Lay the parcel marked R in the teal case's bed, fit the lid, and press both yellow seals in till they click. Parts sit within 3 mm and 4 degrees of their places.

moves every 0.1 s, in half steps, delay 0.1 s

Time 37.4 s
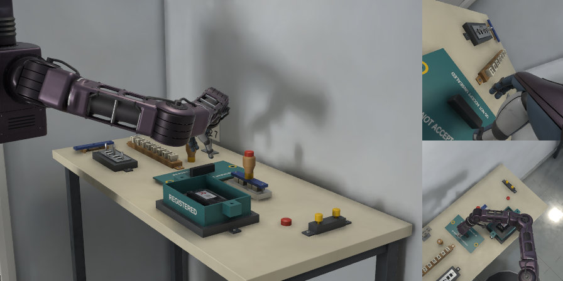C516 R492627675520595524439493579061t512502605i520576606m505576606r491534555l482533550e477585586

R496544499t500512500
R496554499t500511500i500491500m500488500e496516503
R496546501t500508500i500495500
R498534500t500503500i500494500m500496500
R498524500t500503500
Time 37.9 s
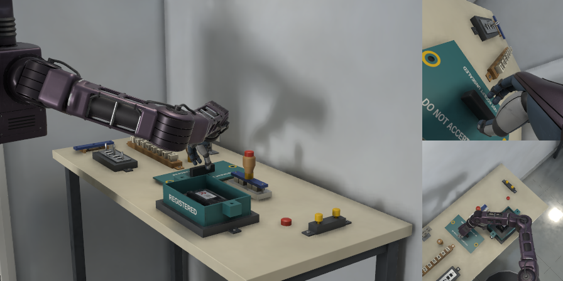C516 R492638675520595524439493579033t512516605i520563606m505561606r491534555l482533550e476589587

R498512500t500503499i500496499m500497499
Rt501508499i500495499m500495499r500500498l500500499
Rt500501500i500499500m501500500r501500500l500500501
Ri500501500m500502500r500500501l500500501
Rr500500501
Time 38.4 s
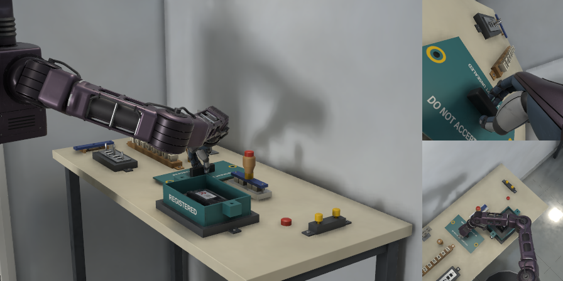C516 R492640675520595524439493579026t513520604i520559605m506559605r492534555l482533550e476589587

hold
Rt500505500i500496500m500495500
Rm500495500
Rt500505500i500496500m500495500
Rt500504500i500495500m500495500
Rt500504500m500495500
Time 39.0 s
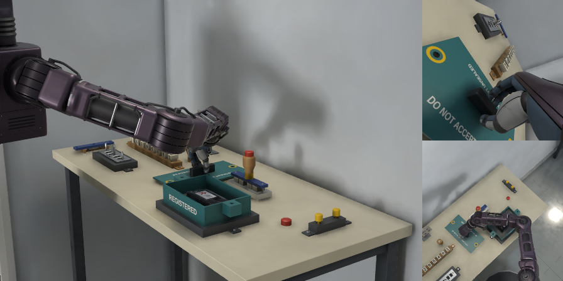C516 R492640675520595524439493579018t513524605i520555605m505555605r492534555l482533551e476589587

Rt500504500i500495500m500495500
Rt500505500i500499500m500501500
Rt500505498i500498499m500498498l501500499
Rt501510496i499495498m500495497r500500498l501500498
Rt501514495i499492498m500491497
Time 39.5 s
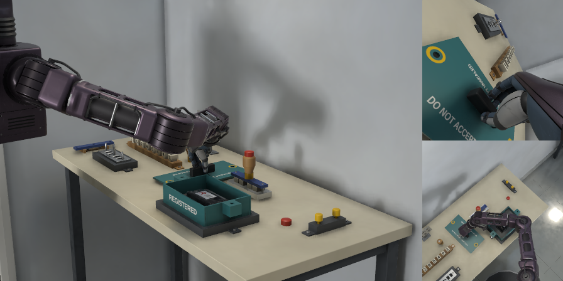C516 R492640675520595524439493579012t513528604i520552605m505553605r492534554l482533549e476589587

R496496501r500500497l501500498
R496480501i499493498l501500498
R498460498m499493497r500500498
R497432496500508500500r500500498l500500498
R496412489500516500500
R498402476500526500500r500500498l500500498
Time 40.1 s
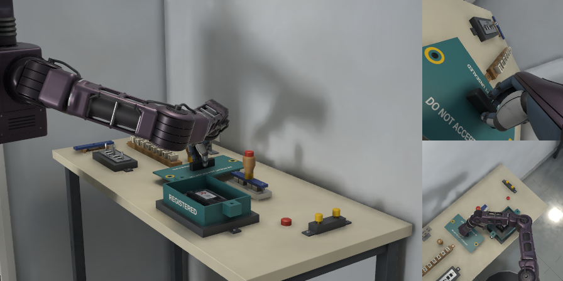C516 R492631674520595523442493581011t513527604i520551605m505551605r492534551l483533546e477584584

R499402462500532500500
R500416451500538500500m500494497r500500498l500500498
R499434445500538500500
R500450441500540500500
R500460439500540500500
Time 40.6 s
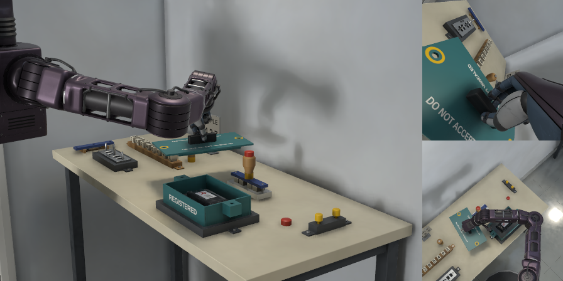C516 R492611663526595516467493594011t513527604i520551605m506552605r492534549l482533544e474575570

R499472437500540500500r500501499l500501499
R499480437500540500500
R501488437500540500500
R501490437500540500500
R501496435498540500500t502514495r499501499l500501500
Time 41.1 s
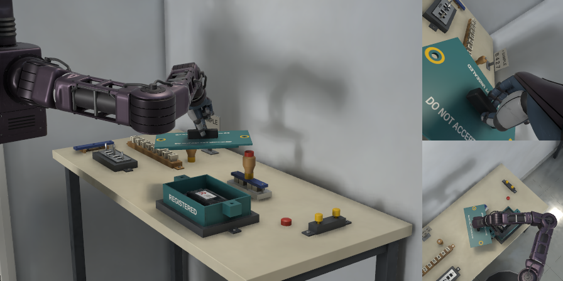C516 R493606647531595507502492600011t513527604i520551605m506552605r492534548l482534543e467570555

R499500435498540500500
R501504435500540500500
R501506437500540500500
R501510437500540500500
R502512439500538500500
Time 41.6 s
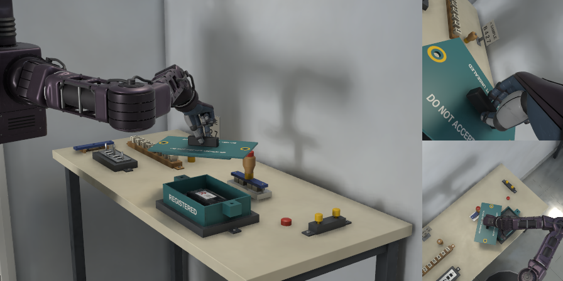C516 R494607630531595496536493593011t514528604i520552605m506552605r491535547l482535543e458565544

R502518439500540500500
R502520441498540500500
R502522443498540500500
R503524445500540500500
R501528449500538500500
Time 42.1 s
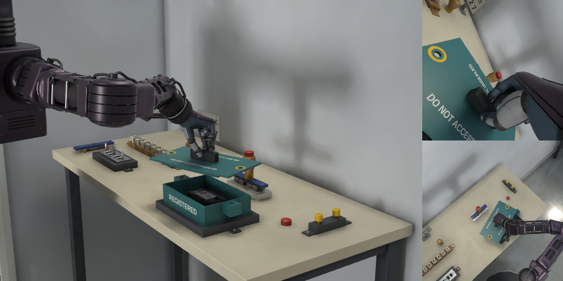C516 R494613615527595485565493576011t514528604i520552605m506552605r491535547l482535543e451561538

R501530457500536500500
R499528472500530500500t500514496m499494498r500501500
R500524486500522500500
R499514494498512500500
hold
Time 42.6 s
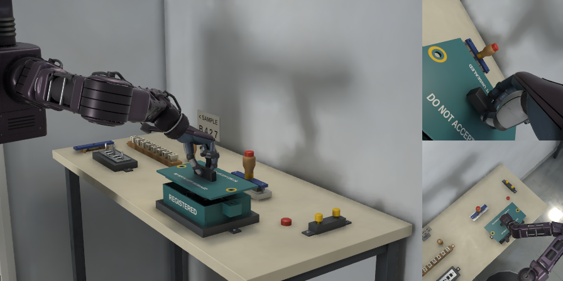C516 R495620606523595480582493557011t513528605i520552605m505552605r491536547l482535543e450562538

hold
hold
hold
hold
R499498504
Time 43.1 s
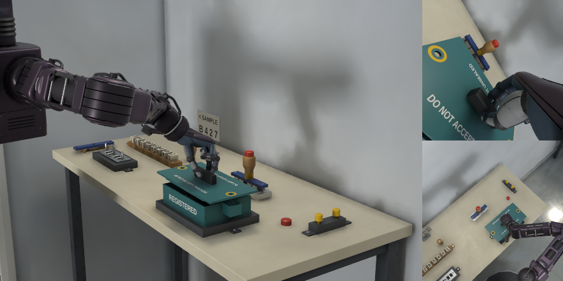C516 R495620606523595479582493556011t513528605i520552605m505552605r491536547l482535543e450562538

hold
hold
hold
R496506503
R498514500498498502500
